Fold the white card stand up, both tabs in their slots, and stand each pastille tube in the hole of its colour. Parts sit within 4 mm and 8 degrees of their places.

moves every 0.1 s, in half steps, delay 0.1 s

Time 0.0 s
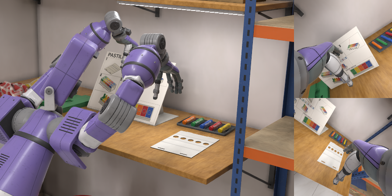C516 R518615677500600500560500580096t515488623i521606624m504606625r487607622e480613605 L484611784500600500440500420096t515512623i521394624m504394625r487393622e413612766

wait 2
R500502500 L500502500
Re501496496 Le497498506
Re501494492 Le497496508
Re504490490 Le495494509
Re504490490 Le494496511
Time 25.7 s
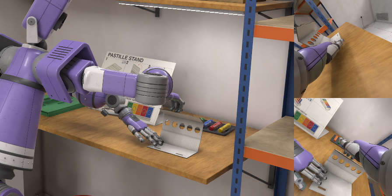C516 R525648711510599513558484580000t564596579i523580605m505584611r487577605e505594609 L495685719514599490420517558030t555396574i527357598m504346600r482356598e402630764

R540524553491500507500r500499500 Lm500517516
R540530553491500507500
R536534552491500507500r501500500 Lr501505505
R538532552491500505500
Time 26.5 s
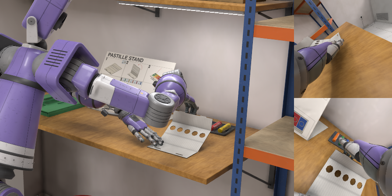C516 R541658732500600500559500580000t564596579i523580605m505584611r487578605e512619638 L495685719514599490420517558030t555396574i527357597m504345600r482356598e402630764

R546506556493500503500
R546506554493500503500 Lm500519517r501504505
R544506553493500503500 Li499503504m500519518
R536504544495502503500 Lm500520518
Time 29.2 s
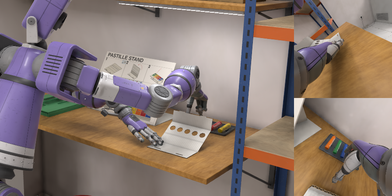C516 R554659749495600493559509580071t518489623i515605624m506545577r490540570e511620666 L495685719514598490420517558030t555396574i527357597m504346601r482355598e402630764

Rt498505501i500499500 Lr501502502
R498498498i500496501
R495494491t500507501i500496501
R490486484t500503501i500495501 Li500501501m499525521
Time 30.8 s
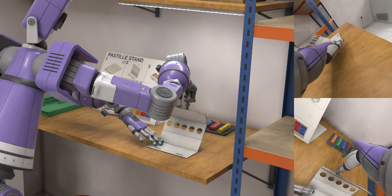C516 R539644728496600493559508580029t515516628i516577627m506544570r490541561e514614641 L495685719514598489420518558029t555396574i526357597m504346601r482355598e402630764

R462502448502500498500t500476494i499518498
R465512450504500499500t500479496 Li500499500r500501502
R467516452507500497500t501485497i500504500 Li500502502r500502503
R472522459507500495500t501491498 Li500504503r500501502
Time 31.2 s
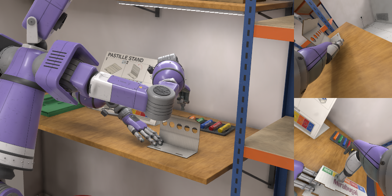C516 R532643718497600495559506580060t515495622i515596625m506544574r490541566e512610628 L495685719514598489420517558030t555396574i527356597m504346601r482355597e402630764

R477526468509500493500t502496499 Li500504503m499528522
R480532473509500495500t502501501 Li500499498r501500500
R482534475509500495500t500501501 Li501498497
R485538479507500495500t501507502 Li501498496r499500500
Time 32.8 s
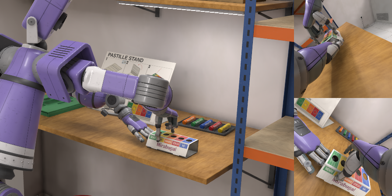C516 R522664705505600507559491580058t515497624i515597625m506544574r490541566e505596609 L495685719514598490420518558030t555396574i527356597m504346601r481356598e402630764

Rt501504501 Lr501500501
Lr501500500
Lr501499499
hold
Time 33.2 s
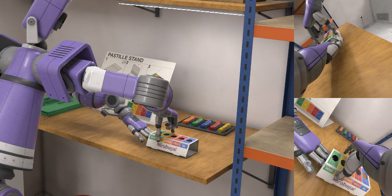C516 R522664705505600507559491580057t515498624i515597625m506544574r490541566e505596609 L495685719514598489420518558030t555396574i527356597m505346602r482355598e402630764

Rt500504501i500499500 Lr500499499
R502502500t500502500i500495500 Lm500529522r500501500
R500502500498500500500t500501500 Lr500500499
R500504500498500502500i500495500 Lm500528522r500501500
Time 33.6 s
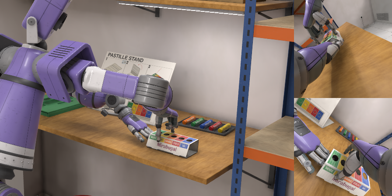C516 R522664705505600507559491580056t515499624i515595625m506544574r490541566e505596609 L495685719514598489420518558030t555396574i527356597m505346601r482355597e402630764

R500504500498500502500t500502500i500499500
R500504498498500502500t500509501i500494501m500500499r500500499 Lr500500501
R498504498498500502500m500500497r500500497
R500504498498500502500t500509501i500494501 Lm500528522
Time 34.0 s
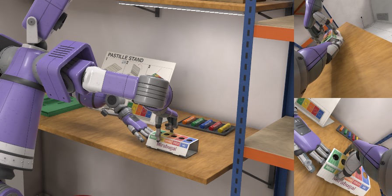C516 R521665704504600505559493580052t515500624i515590626m506544574r490541566e505597609 L495685719514598489420518558030t555396574i527356597m505346601r482355597e402630764

R500504498498500502500t500508500i501494500m500500497r500500497
R500504498498500502500t500508500i501491500m500500497r500500498
R498504498498500502500t500509500i501490500r500501498
Rt500511500i500488500m500500498r500501498
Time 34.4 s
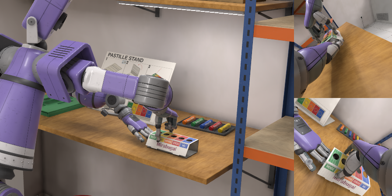C516 R521665703503600504559495580049t515503624i515589626m506544570r490541562e505596609 L495685719514598489420518558030t555396574i527356597m505346601r482355597e402630764

Rt500513500i500487500m500500498r500501498
Rt501514500i501486500m500500498r500500498
Rt501515500i502484500m500500498r500500498 Lm500527522
Rt501516500i502483500m500500497r500501498
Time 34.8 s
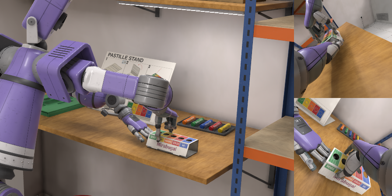C516 R521665703503600503559496580047t515504624i514589626m506544567r490542560e505596609 L495685719514598489420518558030t555396574i527356597m505346601r482355597e402630764

Rt501514500i501485500r500501498 Lr500501501
Rt501512500i501486500m500501498r500501498 Lm499528522
Rt500511500i500488500m500501498 Lr500501500
Rt500510500r500500498
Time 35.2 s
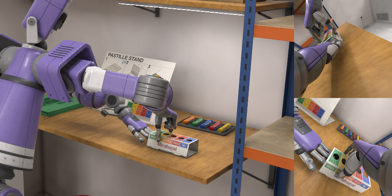C516 R521665703503600503559496580046t515505625i515588626m506544564r490543557e505596609 L495685719514598489420517558030t555396574i527356596m505346601r482355597e402630764

Rt501509500i501489500
Rt501509500 Lm500528522r500501501
Lr500500501
Rt501508500i501490500
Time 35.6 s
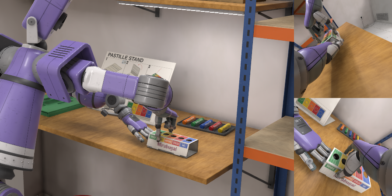C516 R521665703503600503559496580047t515505624i515589626m506545563r490543556e505596609 L495685719514598489420518558030t555396574i527356597m504346601r482355597e402630764

Rt500507500i500491500
Rt500506500i500492500
Rr500500501 Lr500500499
R502508500t501512500i501486500m500500501
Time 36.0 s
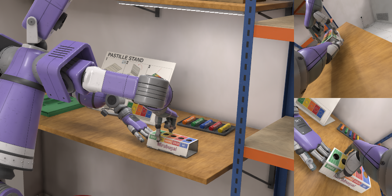C516 R521665703503600503559496580047t515504624i515589625m506545563r490543555e505596609 L495685719514598489420518558030t555396574i527356597m504346601r482355597e402630764

R502512500502500500500t501517500i502482500 Lr500501500
R502516502504500499500 Lr500500501
R502518502505500497500i501483499m500500499
R502520500505500497500 Lm500529522
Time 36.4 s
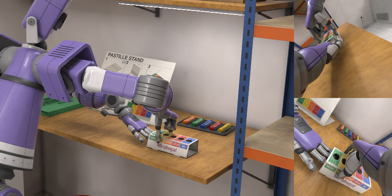C516 R521666703504600505559493580047t515504624i515587626m506545564r490543556e505596609 L495685719514598490420517558030t555396574i527356597m504346601r482355597e402630764

R502522498505500497500i501484499r500501499
R500524498505500495500t501516500i501485500 Lr500500499
R501526496507500495500
R501528496507500495500t501515500i501484500 Lm500528522r500501500
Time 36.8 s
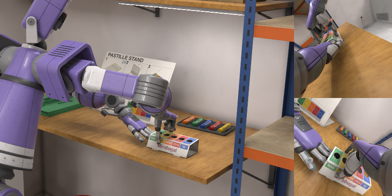C516 R521667704507599508559489580048t514505624i514590625m506545563r490544556e505596609 L495685719514598490420517558030t555396574i527356597m504346601r482355597e402630764

R500530498507500495500t501516500i501482500 Lr500500501
R500528498t501519500i502480500
R502526498504500499500i502479500 Lm501528522
Rt502520500
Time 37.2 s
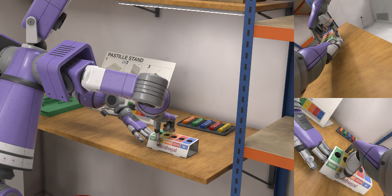C516 R521668703509599511558485580049t514503624i514591625m506545563r490544555e505595608 L495685719514598490420517558030t555396574i527356597m504346601r482354597e402630764

hold
Lr500503503
R502526500505500497500t502518500i502481500
R502528498507502495500t501517500 Lm501527522r500502502
R502530498509502493500t501516500i501482500 Lr500499498
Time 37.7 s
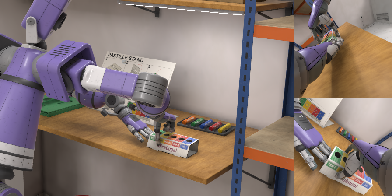C516 R521668703509599512558485580050t514503624i514591625m506545563r490544555e505595608 L495685719514598490420517558030t555396574i527356597m504346601r482355598e402630764

R502528498509500493500i501483500
R504528499509500493500t502516501 Lm502527522r500500499
R504530501511500494500t502515501i501484501
Li499500501m502528523r500500501
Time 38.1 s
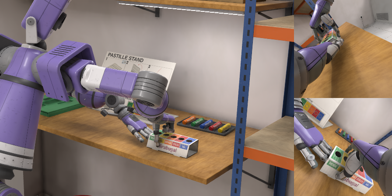C516 R520668703513598516558479579052t514502624i515592624m506545563r490544555e504594608 L495685719514599490420517558030t555396574i527356596m504346601r482355596e402630764

Rt502518501i501482501 Lr500500501
R507524505505500497500t502523500i502477500
Rt502525500i502475500 Li500500499
Lm502529523
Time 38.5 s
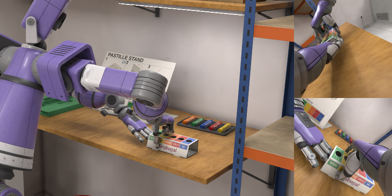C516 R520669703514597519557477578053t514500624i514592625m506545563r490544555e504594608 L495685719514599490420517558030t555396574i527356597m504346601r482355597e402630764

R507524505i502477500 Li500501500
Rt502530498i502472498
Rt503536497i503468497 Li500500501
Ri503467497
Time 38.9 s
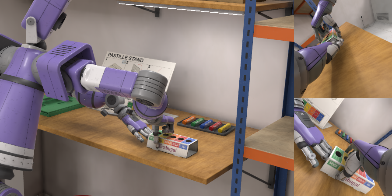C516 R520669703514597519557477578052t514500624i515590625m506545563r490544555e504593608 L495685719514599490420517558030t555396574i527357596m504346601r482355597e402630764

hold
R509526507
Li500500499
hold
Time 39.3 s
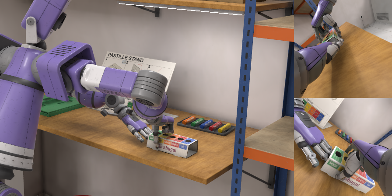C516 R520669702514597519557477578051t514501624i515589625m506545563r490544555e504593607 L495685719514599490420517557030t555396574i527356597m504346601r482355597e402630764

Li500501500
hold
Li500500501
Lm502529522
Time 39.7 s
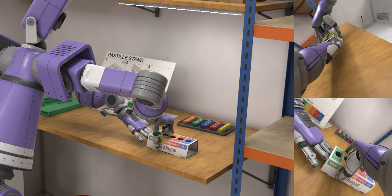C516 R520669702514597519557477578051t514501624i515589625m506545563r490544555e504593607 L495685719514599490420517557030t555396574i527357596m504346601r482355597e402630764

Rt502532498i502472498
R507520505502500498500t502527499i502477499
R506514503500500500500t502523500i502480500
R506508503500500500500t502520500i502482500
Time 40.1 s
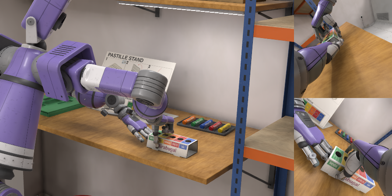C516 R520669702514597518558478579051t514501624i515589625m506545563r490544555e504593607 L495685719514599490420517557030t555396574i527356597m504346601r482355597e402630764

R504502503498500502500t502519500i501484500
R504498503495500503500t501518500i501485500
R505496505493500505500t501517500 Lm501529522
R507494507491500507500t501516500i501486500 Lm501528522
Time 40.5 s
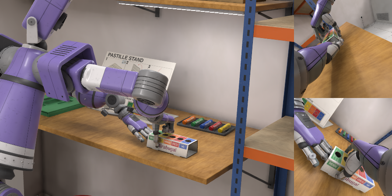C516 R520668702511598515558481579051t514502624i515590625m506545563r490544555e504593608 L495685719514598489420517558030t555396574i527356597m505346601r482355597e402630764

R505496507493500505500t500514500i500487500
R502498502t500506500i500490500 Lm500528522
R502498500500500502500t500503500i500493500r500499501
Rt500502500i500495500m500500502r500499502
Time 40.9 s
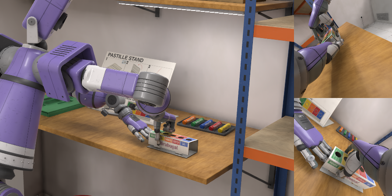C516 R520668703508599511559486580045t514507624i515589625m506545563r490544555e504594608 L495685719514598489420518558030t555396574i527356597m505346601r482355597e402630764

R502500500500500500500t500501500i500496500m500499503r500498503 Lm500527522
Rm500499504r500499504
Ri500496500m500499504r500499504 Lm499527522
Ri500495501m500500504 Li500499499
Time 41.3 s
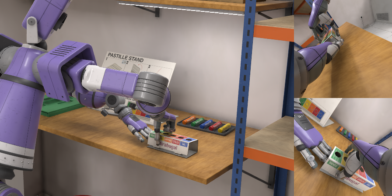C516 R520667703508599510559487580049t515503624i515590625m506544566r490542559e504594608 L495685719514598490420517558030t555396574i527356597m505346601r482355597e402630764

Rt500505501m500500502 Lm499528522
Rt500506501i500493501
Rt500511501i500488500 Li500501501
R502502500502500498500t501519500i501481499m500500498r500500499
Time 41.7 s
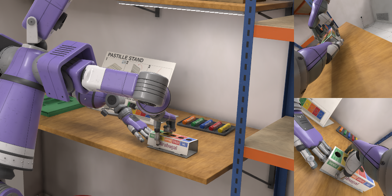C516 R521667703508599510559487580049t515503624i515590626m506544569r490541561e504594608 L495685719514598490420517558030t555396574i527355596m505346601r482355597e402630764

R500504500507500495500t501525499i502475498m500500497r500501497
R500506500507500493500i502476498m500500497
R500506500507500493500t500517498i501478498m500500497r500501497 Li500499499
R500508500507500495500t500512499i501484499m500500497r500501497 Li502499499
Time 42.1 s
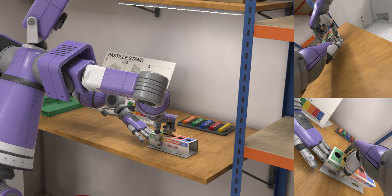C516 R521668703511598514558482579039t515511625i516585626m506544566r490542559e504594608 L495685719514598489420517558030t555396574i524356597m505346601r482355597e402630764

R500510500509500495500t500507499i500489499m500501498 Li503501500
R502510500507500497500t500504500i500493500m500501498 Li504503502m498528522
R502510500504500499500t500502500i500496500m500501499 Li505501500
Rt500501500i500498500m500500501r500499501
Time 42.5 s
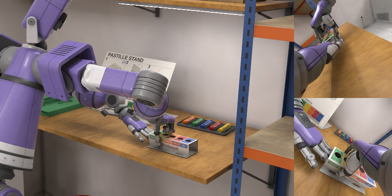C516 R521669703514597519557476578041t515509624i515585625m506545563r490543556e504594608 L495685719514598489420517558029t555396574i525357597m505346601r482355597e402630764

Rt500501500i500498500m500499503r500499502 Li504499499m498529522
Rt500501500m500499504r500499503 Lm498529522
Rt500504500i500494500r500499503
Rt500508500i501491500m500500501r500500501 Li501501501m498528522
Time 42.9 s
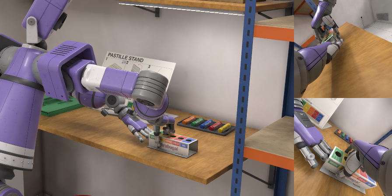C516 R521669703514597520557476578045t514505624i515587625m506544566r490542558e504594608 L495685719514598489420518558029t555396574i528357596m504346601r482355597e402630764

Rt500512500i501488500m500501498r500501499 Li500501501
Rt500506500i500494500m500500499r500500499
Rt500499500i500501500m500500501 Li499500500
R500506502m500499501r500499501
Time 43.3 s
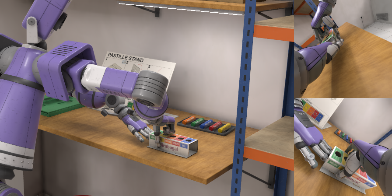C516 R521669703514597520558476578045t515505624i515587625m506544566r490542558e504594608 L495685719514598489420518558029t555396574i528357597m504346602r482355597e402630764

hold
R502508500500500498500
R502508500i500498500
R502508500t500502500 Lm500527522
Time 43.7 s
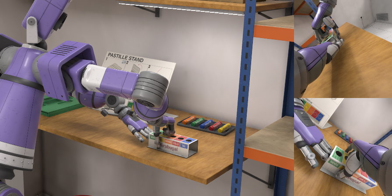C516 R521670703515597520557475578048t514503624i515589625m506544566r490541559e504594608 L495685719514598489420518558029t555396574i527357597m504346602r482355597e402630764

R502506500t501505501i500494501m500500507r500499506
R502506500t501509501i500490501m500500505r500499504
Rm500501501r500501500 Li499500500
Rt501512500i501488500m500500498r500500497
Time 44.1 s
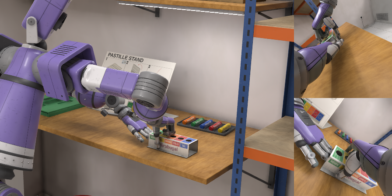C516 R521670703515597520557475578047t514504625i515588625m506544569r490541563e504595608 L495685719514598490420517558030t555396574i527357597m504346601r482355597e402630764

Rt501517499i501482499m500500497r500500497 Lm500528522
Rt501518499m500500497r500501497
R502506500502500500500t501515500i501485500m500500497r500501497 L495522503504500513500
Rt501512500i501489500m500500497 L498518502501500506500m500529522
Rt501509500i501492500m500501498r500501498 L496514501496498501500m500528522
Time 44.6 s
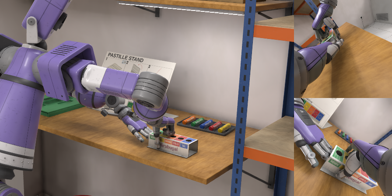C516 R521670703515597520557475578046t514504624i515587625m506544566r490542558e504595608 L495685719514598489421518558029t555396574i527357597m504347602r482355597e402631764

Rt500507500i500494500 L493508503490498496500
Rt500505500i500495500m500500501r500500501 L482504511490498496500
Rt500504501i500496501m500499503r500499502 L469506519496498499500m500520514
Rt500503501i500497501m500499504r500499503 L458506526502496502500m501516510e460492526
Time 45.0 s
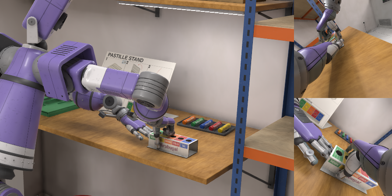C516 R521670703515597520557475578047t515504624i515588625m506545564r490543557e504595608 L494684718521596481422528555024t555396574i527357597m504357612r482355597e397634765

Rt500503500m500500504r500499503 L451506527503494507500m501513508
Rt500506500i500494500m500500503r500499503 L447496526505492509500m501508506
Rt500511500i500488500m500500501r500500501 L444484520508494511500m500503502
Rt501518500i501483500m500500499r500501499 L448474512512494512500m500501501
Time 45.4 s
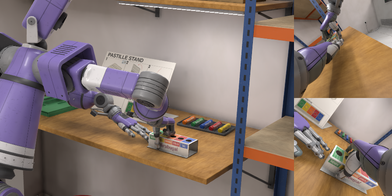C516 R521670703515597520557475578048t514503624i515588625m506544568r490541561e504594608 L485683723522596483420528553021t555396574i527357597m505362616r482355597e388633770

Rt501515500i501486500m500500497r500501497 L459470506512496512500m500502500
Rt501512500i501490500 L474476500509498509500m500490492
Rt500509500i500492500m500500497r500501497 Lm500486488
Rt500508500i500494500m500501498 L498498500m500490492
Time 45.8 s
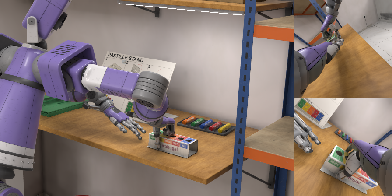C516 R521670703515597520557475578046t515504624i515587625m506544565r490542559e504594608 L476678725516598491416518552021t555396574i527357597m505363616r482355597e383628775

Rt500506500i500495500m500501500r500500499 Lm500492492
Rt500505501i500496501m500500502r500499502 Lm500494495
R500500500500500500500t500504501i500496501m500499503r500499503
Rm500499503r500499503
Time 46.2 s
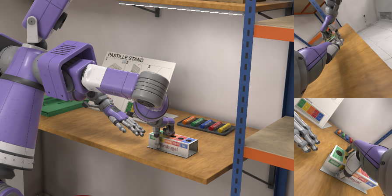C516 R521670703515597520557475578047t514504624i515588625m506544565r490542557e504595608 L476678725515598491416517552029t555396574i527357597m505348603r482355597e383628775

Rm500500503
Rr500500501
R500500500
hold
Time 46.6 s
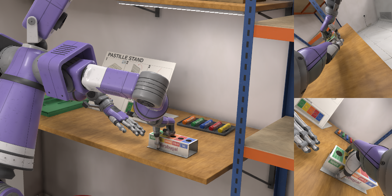C516 R521670703515597520557475578048t514503625i515588625m506544569r490541561e504594608 L476678725515598491416517552029t555396574i527357597m505347602r482355597e383628775

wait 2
Rt500503500i500497500 L493490505
Rt500501500i500499500 L484478512500502500500
R500496500t500499500i500501500 L474462522
R502490500t500499500i500502500 L465450531502504502500
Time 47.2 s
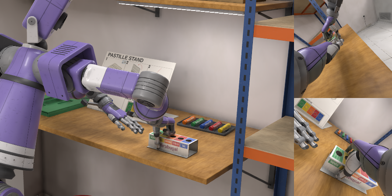C516 R521670703515597520557475578049t514502624i515588625m506544569r490541561e504594608 L474675727515598491417517553029t555396574i527357597m505347602r482355597e381627776

R502474500t500498500i500502500 L460442536502504502500
R500460500t500497500i500503500 L458440536502506502500
R498442500t500493500i500508500m500500502r500499502 L458440534500506502500
R497432495500498500500t501495500m500500504r500499503 L460440534500504502500
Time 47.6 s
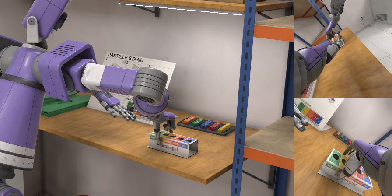C516 R521664703515597520557475578053t514499625i515592625m506544569r490541561e504591607 L466663734514599492418516555029t555396574i527357597m505347602r482355597e373619781

R491432478500490500500r500499504 L460440536501504504500
R482442457500482500500i500501500m500500503 L460444534501504504500
R476456436500474500500r500500502 L470456526500504502500e470468510
R471470423498470502500 L479470517
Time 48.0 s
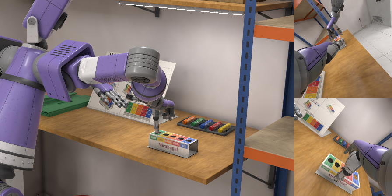C516 R518651697514597522550475583061t515495625i515598625m506544573r490540565e498575603 L457651741512599492420514558029t555396574i527357597m505347602r482355597e365612784

R474482433498474502500m500500501 L491486509
R481488451500480502500
R492496474
hold
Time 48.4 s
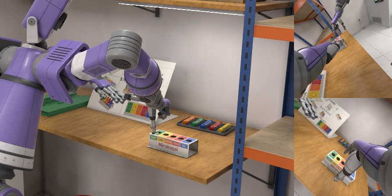C516 R514647685510597523536475590061t515495625i515598625m506544574r490540566e484562596 L455648743512599492420514558029t555396574i527357597m505347602r482355597e362609785

R500502500 L500500500
hold
hold
hold
R500500500
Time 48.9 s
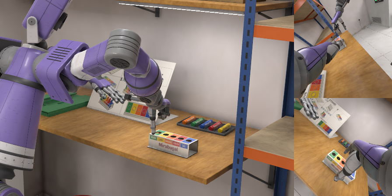C516 R513647685509597523536475590061t515495625i515598625m506544574r490540566e483562595 L455648742512599492420514558029t555396574i527357597m505347602r482355597e362609785

hold
R498498500
hold
R500500500
hold
Lt503502501i499501502m500501500
Lt518519511i496509510m499523517r500509508
Lt521547530i492519518m499572520r502546523
